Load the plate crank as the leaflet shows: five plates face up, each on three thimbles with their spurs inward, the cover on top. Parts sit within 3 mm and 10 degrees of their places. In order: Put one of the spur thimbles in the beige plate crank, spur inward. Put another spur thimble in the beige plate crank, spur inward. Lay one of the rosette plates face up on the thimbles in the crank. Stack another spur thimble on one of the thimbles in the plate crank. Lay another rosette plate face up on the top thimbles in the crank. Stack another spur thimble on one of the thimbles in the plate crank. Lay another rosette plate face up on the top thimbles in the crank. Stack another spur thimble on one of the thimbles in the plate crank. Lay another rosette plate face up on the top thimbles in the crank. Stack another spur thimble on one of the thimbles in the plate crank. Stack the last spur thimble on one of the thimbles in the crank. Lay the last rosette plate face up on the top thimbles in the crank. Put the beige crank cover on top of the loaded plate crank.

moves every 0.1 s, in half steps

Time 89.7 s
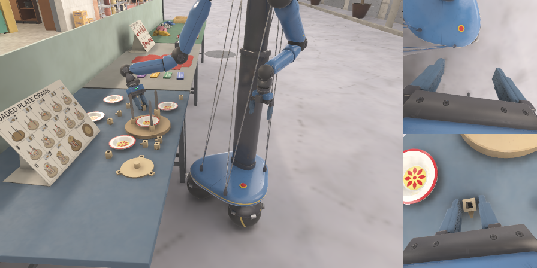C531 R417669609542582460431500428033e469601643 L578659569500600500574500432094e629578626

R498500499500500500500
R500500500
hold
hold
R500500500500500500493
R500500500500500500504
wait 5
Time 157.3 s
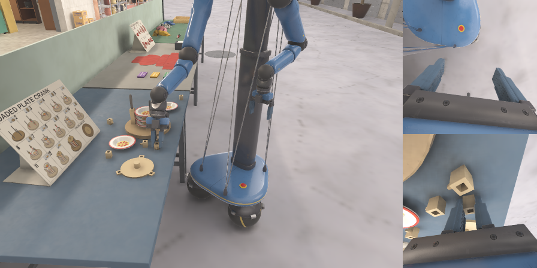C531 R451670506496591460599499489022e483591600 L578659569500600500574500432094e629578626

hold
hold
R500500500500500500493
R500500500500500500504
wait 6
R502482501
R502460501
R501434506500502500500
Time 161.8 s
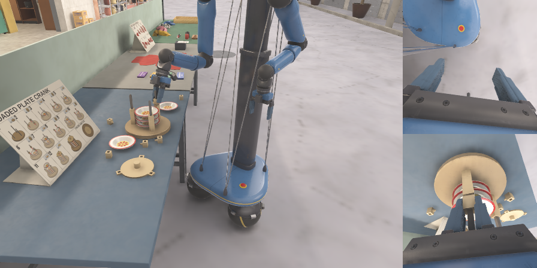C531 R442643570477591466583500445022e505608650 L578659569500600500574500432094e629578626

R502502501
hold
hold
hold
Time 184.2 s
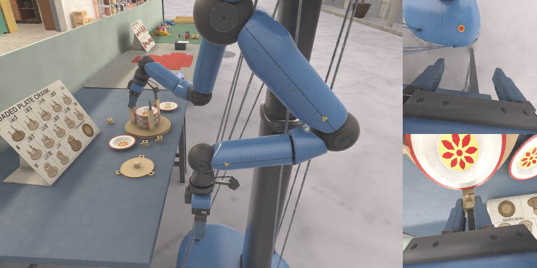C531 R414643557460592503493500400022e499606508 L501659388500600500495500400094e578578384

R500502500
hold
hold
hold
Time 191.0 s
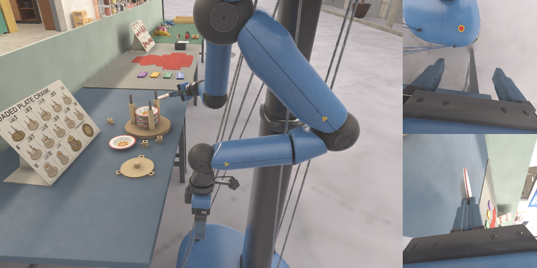C531 R456645609420537547469407520003e514607505 L501659388500600500495500400094e578578384

R476398444500464513500
R472400427502456517500
R472406417503456518500
R473414407502458520500
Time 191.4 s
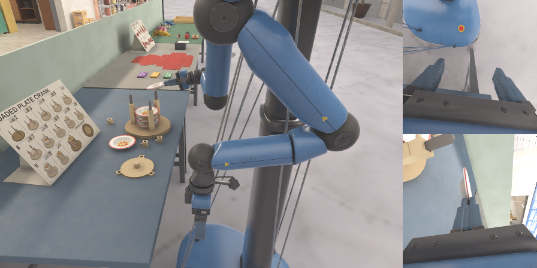C531 R451624593406527520475404510003e515608502 L501659388500600500495500400094e578578384

R473424397503460521500
R477444387504460524500
R479466381504460527500
R482494387505464528500
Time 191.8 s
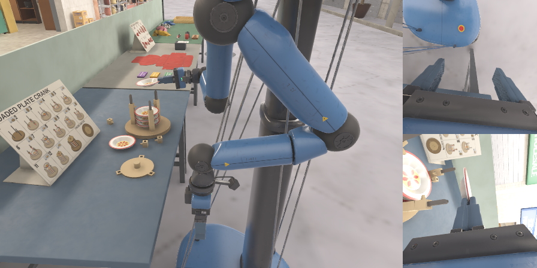C531 R446614569401510493490401502003e516608495 L501659388500600500495500400094e578578384

R487518406505470525500
R493530440502480517500
R497532472501490508500
R499520492
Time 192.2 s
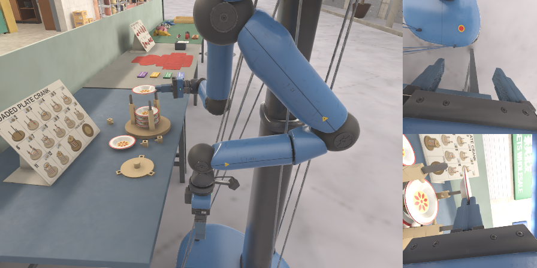C531 R445620558402500481500400500003e516608491 L501659388500600500495500400094e578578384

hold
hold
hold
R500514500499500502500
R500532500497500503500
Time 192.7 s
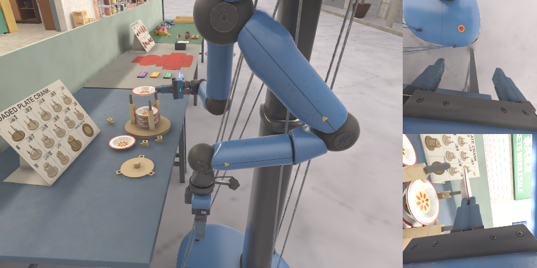C531 R445621558402500481500400500003e516608492 L501659388500600500495500400094e578578384

R500552500
R500566500
R501560498
R501544498
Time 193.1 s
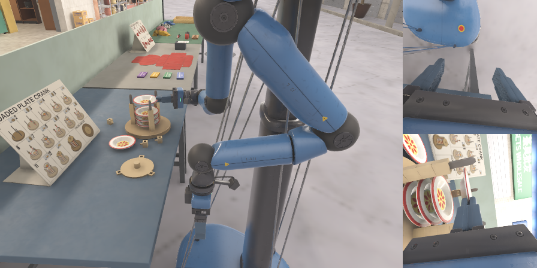C531 R445634558402498481501400501003e516608495 L501659388500600500495500400094e578578384

R500530500
R500522500
R500518500
R500516500
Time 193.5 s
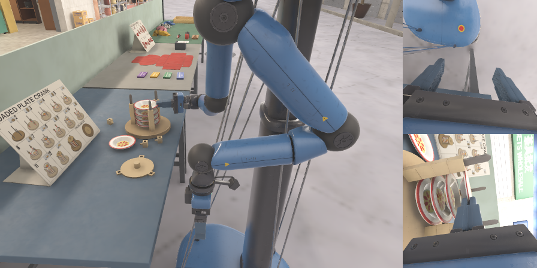C531 R445640558402499481501400501003e515608497 L501659388500600500495500400094e578578384

R500508500
R500502500
hold
hold
R500498500502500501514
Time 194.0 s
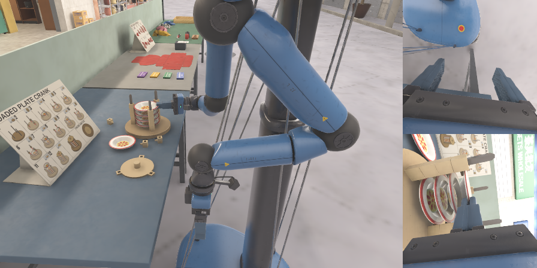C531 R445641558402499481501400500003e515608498 L501659388500600500495500400094e578578384

hold
hold
R501500498
hold
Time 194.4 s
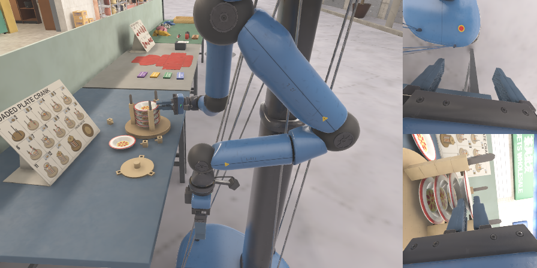C531 R445641558402499481501400500017e515608498 L501659388500600500495500400094e578578384

hold
R509500502
R525500505
R542488509504500495500
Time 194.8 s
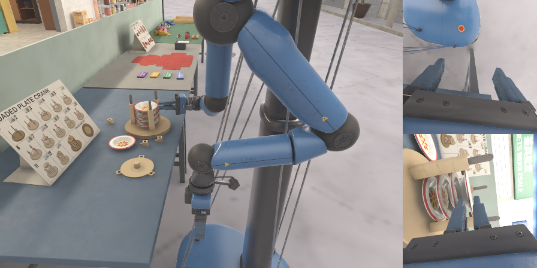C531 R448641558402499481501400500017e515608498 L501659388500600500495500400094e578578384

R552468512510500491500
R536444507520500483518
R502420501530498476500
R464412499536498470500
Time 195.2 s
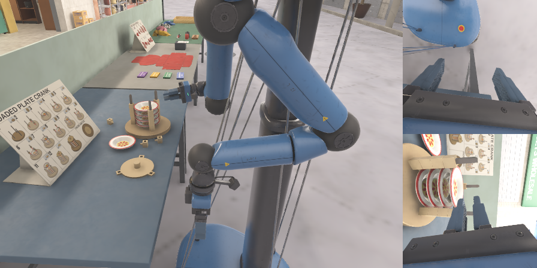C531 R454630560403514481489402485017e516608492 L501659388500600500495500400094e578578384

R429428501539496465500
R405452505539494462500
R392478511535496464500
R385500516534496466500
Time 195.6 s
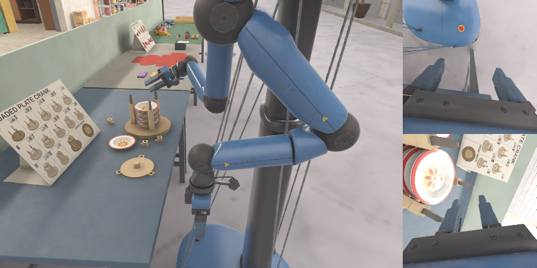C531 R432619561413548488461419456035e516608496 L501659388500600500495500400094e578578384

R382516517531496466500
R384528515530494467500
R386540512531492466500
R392552511532492464500
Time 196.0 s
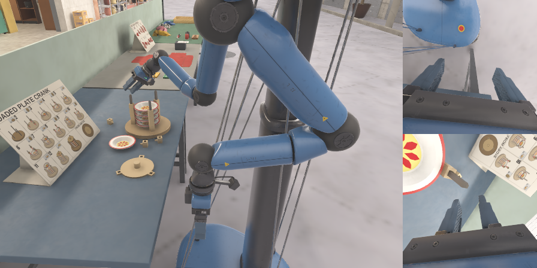C531 R406625564429570498446444437035e504606508 L501659388500600500495500400094e578578384

R399564509535490461500
R408578507536486460500
R422592503536482460500
R436600499532482462500
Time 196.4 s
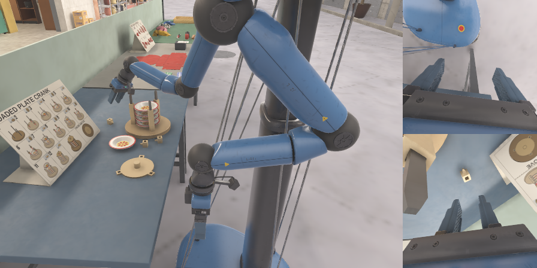C531 R387643565451587512443479420035e485600515 L501659388500600500495500400094e578578384

R449600496528484466500
R463588498522488474500
R480566499511492483500
R493542499504496493500
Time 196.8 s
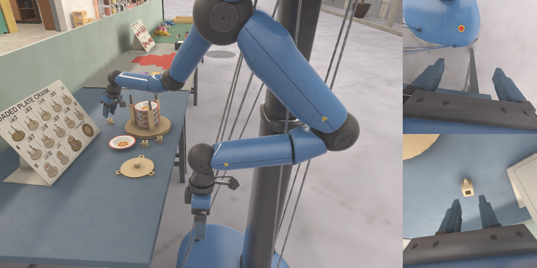C531 R380660565465591521448499415035e472593517 L501659388500600500495500400094e578578384

R501520498
hold
hold
hold
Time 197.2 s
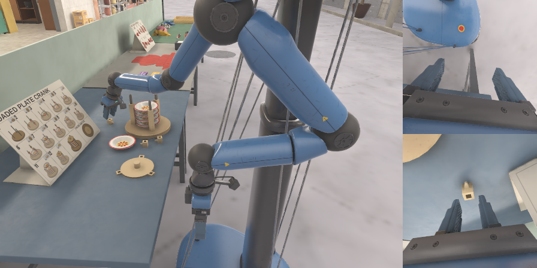C531 R380661565465591521448499414035e471593517 L501659388500600500495500400094e578578384

R500502500
hold
R499514502501500498500
R500528503
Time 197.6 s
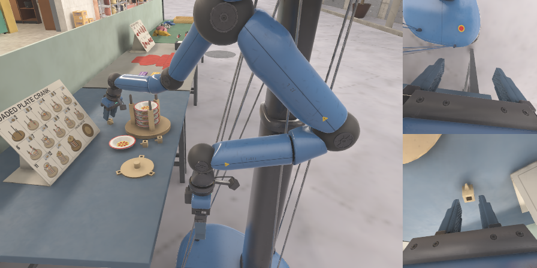C531 R380662565465592521448500414035e470592518 L501659388500600500495500400094e578578384

R500532500
R500530500
R500522500502498501500
R500512500
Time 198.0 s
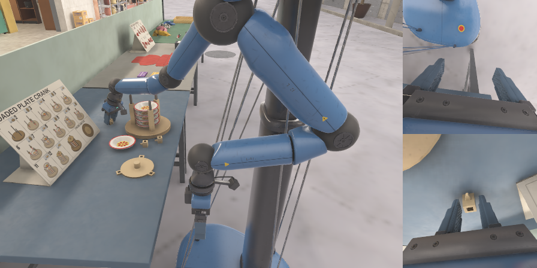C531 R380669565465591521449500414035e469591519 L501659388500600500495500400094e578578384

R503506500500500500500
hold
R500500500500500500481
hold
hold
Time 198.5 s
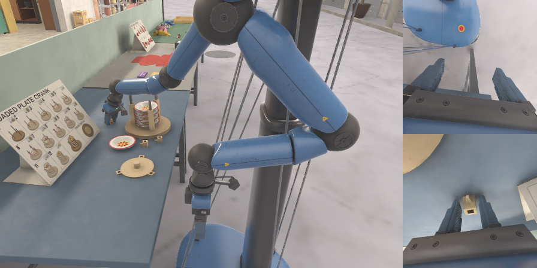C531 R380670565465591521449500414030e469591519 L501659388500600500495500400094e578578384

hold
hold
hold
R500498500500500500493
R500500500500500500504
R500500500
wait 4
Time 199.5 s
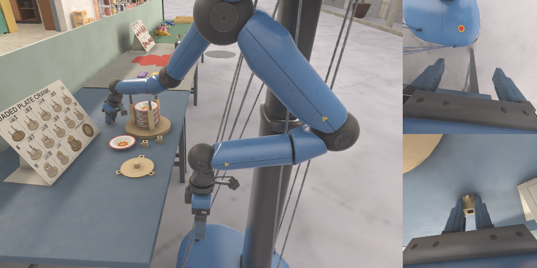C531 R380670565465591521449500414022e468591519 L501659388500600500495500400094e578578384

R500482500
R500464500
R500458500
R501462498
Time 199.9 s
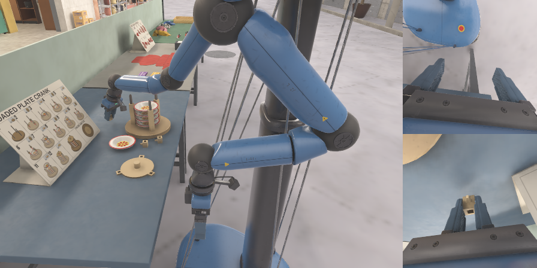C531 R380663565465591521449500414022e470592518 L501659388500600500495500400094e578578384

R500476500
R500492500
hold
hold
R500496500 L500496500
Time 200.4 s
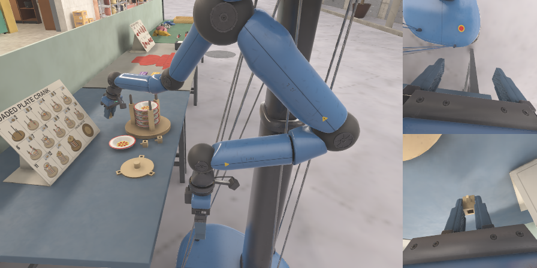C531 R380661565465591521449500414022e471593517 L501659388500600500495500400094e578578384

R500486500e500486500 L500486500e500486500
R500472500e499470502 L500472500e500470500
R500460500e500460500 L501460498e500460500
R501450498e501460498 L501452498e503456500
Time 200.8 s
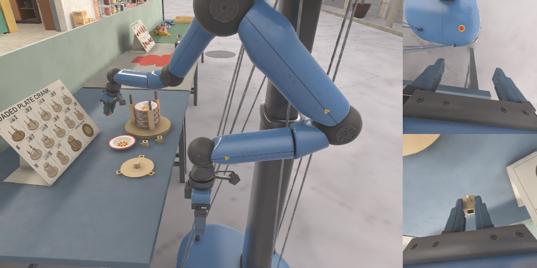C531 R380655565465591521449500414022e471588517 L501654388500600500495500400094e578572384

R500446500e501460498 L500448500e503456500
R500454500e500460500 L500454500e500458500
R500460500e500460500 L500460500e500460500
R500462500e500460500 L500460500e500460500
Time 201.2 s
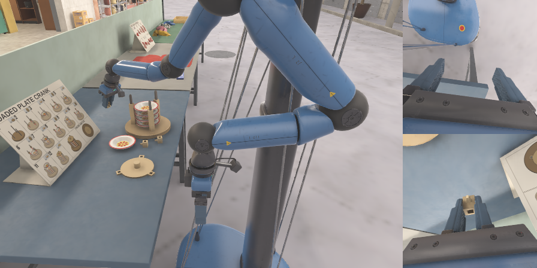C531 R380646565465591521449500414022e471579517 L501644388500600500495500400094e578563384

R500462500e500460500 L500460500e500460500
R500460500e500460500 L500460500e500460500
R500460500e500460500 L500462500e500460500
R500460500e500460500 L500462500e498460499
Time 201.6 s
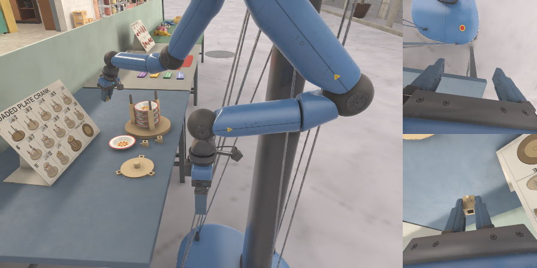C531 R380636565465591521449500414022e471570517 L501635388500600500495500400094e578554384

R501460498e500460500 L500462500e498460499
R500466500e499458502 L500466500e497462500
R500480500e497464500 L500478500e497470500
R500492500
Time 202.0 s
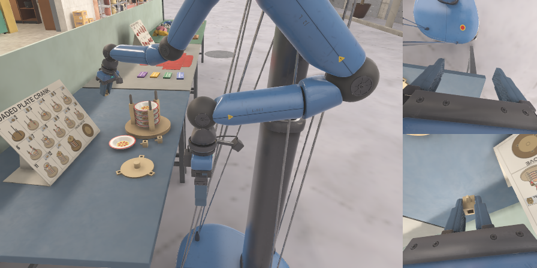C531 R380629565465591521449500414022e471561518 L501628388500600500495500400094e578546384

hold
hold
hold
hold
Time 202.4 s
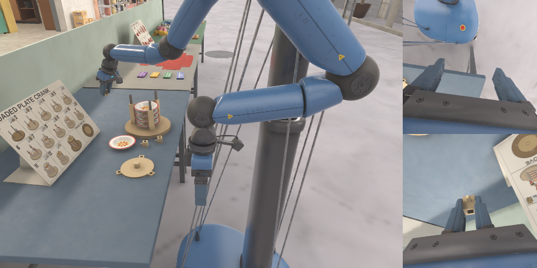C531 R380629565465591521449500414022e471561517 L501628388500600500495500400094e578546384

R513486497500494500500
R526472493498486499500
R549454488498478499500
R567440485498470499500
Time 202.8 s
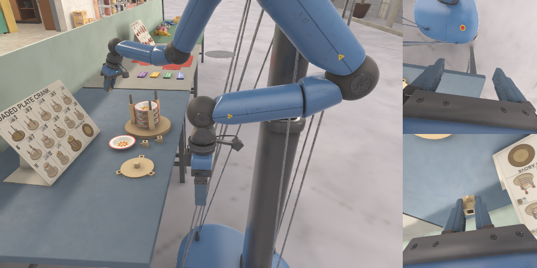C531 R386623564464592517457500410022e477565516 L501628388500600500495500400094e578546384

R585438479498464499500
R596446475500462500500
R597474474500464500500
R589506475500468500500
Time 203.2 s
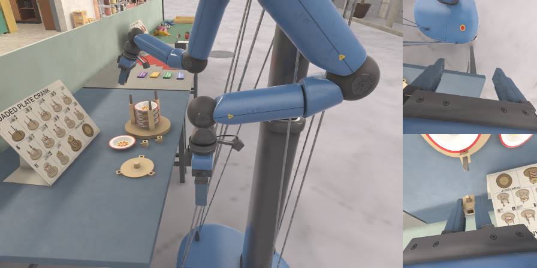C531 R408613558460591506486500401022e494572510 L502628388500600500495500400094e578546384

R558526483500480500500
R525532492500490500500
R507522498
hold
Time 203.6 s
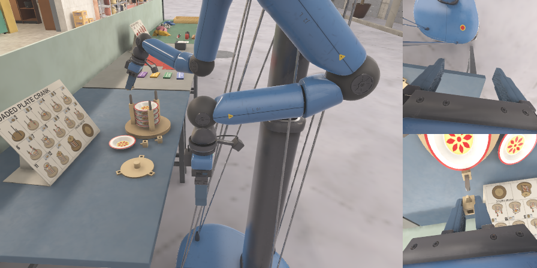C531 R414618556460591503494500400022e500574507 L501628388500600500495500400094e578546384

hold
R500500500
R500502500
R500514500
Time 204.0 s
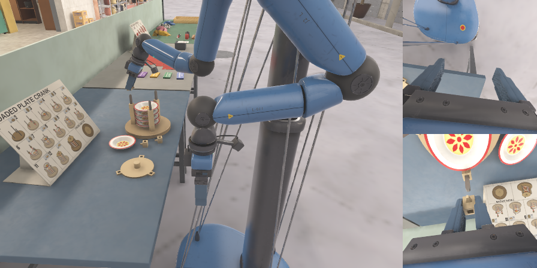C531 R414619557460591503493500400022e500574507 L501628388500600500495500400094e578546384

R500526500
R500530500
R499528502
R500528500
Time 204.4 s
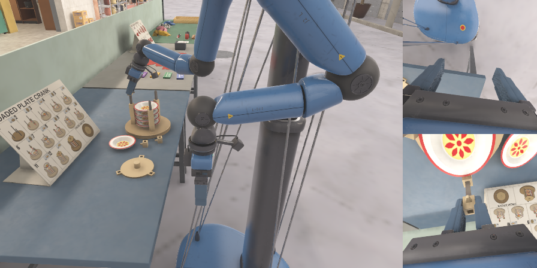C531 R413625557460591503493500400022e501574506 L501628388500600500495500400094e578546384

R500530500
R501538498
R501542498
R500534500
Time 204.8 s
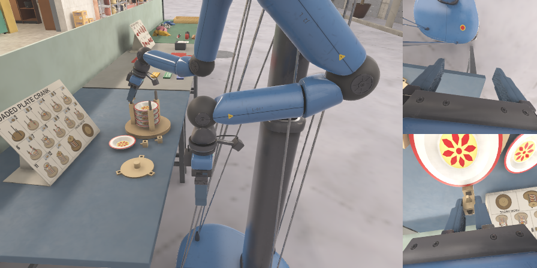C531 R414633557460591503493500400022e501574506 L501628388500600500495500400094e578546384

R500522500499500502514
R500510500499500502509
hold
hold
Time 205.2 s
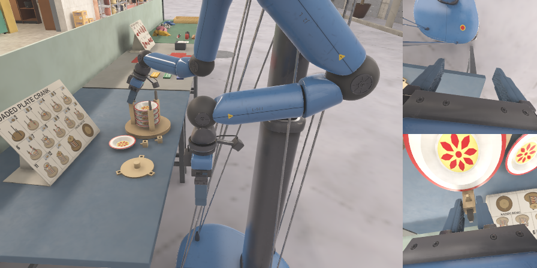C531 R413636557459591502493500400033e501574507 L501628388500600500495500400094e578546384

hold
R500500500
hold
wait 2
R500480500
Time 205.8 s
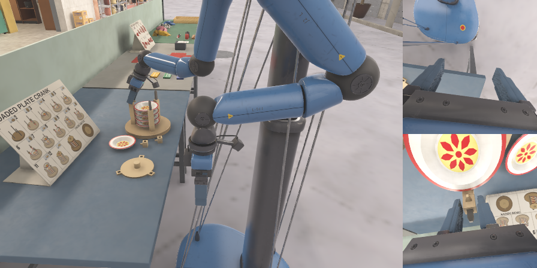C531 R414636557459591502493500400031e501574507 L501628388500600500495500400094e578546384

R501456498
R504428493501500498500
R510412482502498494504
R529436443504490483500
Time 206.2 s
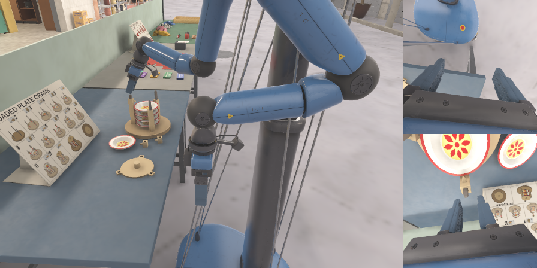C531 R415620554462592503495501400031e502574505 L501628388500600500495500400094e578546384

R549478403506484471500
R562522391507484467500
R567552397510484466500
R568572408510484466500
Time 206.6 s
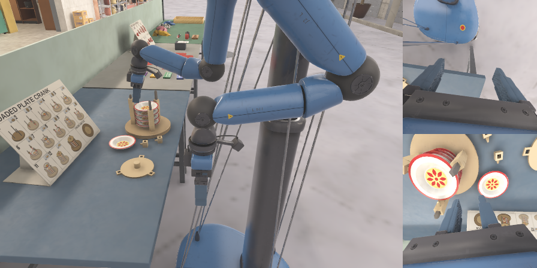C531 R429626531485599507508508401035e510576498 L501628387500600500495500400094e578546384

R570584423507486467500
R576594443502486466500
R579600464498486465500
R574602486494490466500
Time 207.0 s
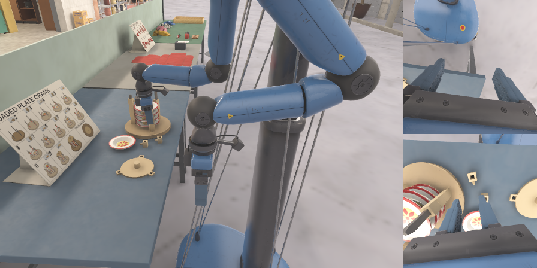C531 R443644521507599508519507402035e516576495 L501628388500600500495500400094e578546384

R564594501493494471500
R540574505495496481500
R517550501
R507524501
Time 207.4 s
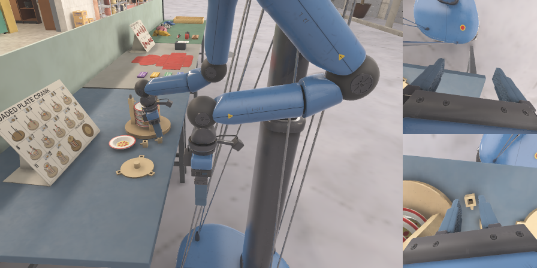C531 R453662521522597505523500403035e512576496 L501628388500600500495500400094e578546384

R503506500500500500500
hold
hold
R497514500500498500500
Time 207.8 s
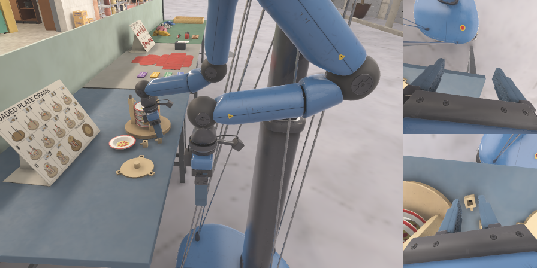C531 R453662521522598505523500403035e512576496 L501628388500600500495500400094e578546384

R496528502
R497530500
R500526500
R500520500
